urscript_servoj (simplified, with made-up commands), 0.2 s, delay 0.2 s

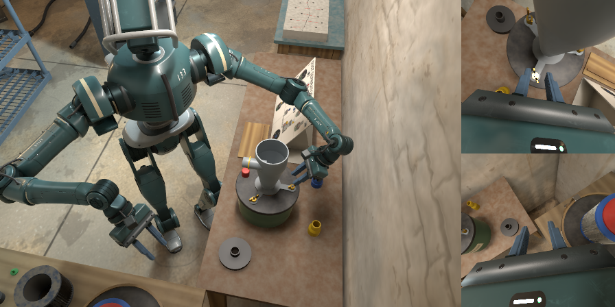R joints 70 69 -65 119 -112 62 27, 510 -253 326, 61 25 -75, 40 -92 2, 39. L joints 59 44 -50 68 -83 104 -100, 493 277 213, -28 -48 -83, -86 51 0, 29. Torso joints 416. Base. Camera 930 -273 1198, -52 33 -78, 55 84 -1
right: servoj([1.2237, 1.2126, -1.1278, 2.0827, -1.9463, 1.0836, 0.4751])
right: rq_move(166)
left: servoj([1.0301, 0.7701, -0.8791, 1.1825, -1.4518, 1.8152, -1.7451])
left: rq_move(187)
set_torso([0.416])
set_base([0.000, 0.000, 0.0000])

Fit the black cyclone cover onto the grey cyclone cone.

right: servoj([1.1465, 1.0519, -1.2173, 2.0419, -2.0526, 1.0251, 0.4302])
right: rq_move(135)
left: servoj([1.0445, 0.7719, -0.8756, 1.1877, -1.4441, 1.8314, -1.7319])
set_base([0.000, 0.000, 0.0001])
